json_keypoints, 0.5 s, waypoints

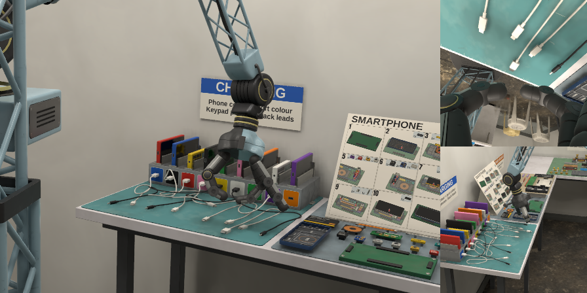R 474 -425 77, -32 11 -94, 1 -99 -12, 19, tips 0 -22 158, 30 125 157, 0 20 160, -30 124 157. Camera -938 -542 495, 97 10 -20, 12 -99 5
{"arm": {"points": [513.2, -437.5, 189.5, 474.1, -405.3, 79.0, 474.7, -443.9, 74.4], "thumb": [0.0, -22.2, 158.0], "index": [30.3, 124.8, 156.9], "middle": [0.0, 20.0, 160.3], "ring": [-30.3, 124.5, 157.2]}}

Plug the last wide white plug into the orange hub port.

{"arm": {"points": [520.8, -434.1, 157.6, 471.0, -402.1, 51.4, 456.4, -437.7, 54.6], "thumb": [0.0, -22.7, 158.3], "index": [30.3, 124.8, 157.0], "middle": [0.0, 19.9, 160.4], "ring": [-30.3, 124.8, 157.0]}}
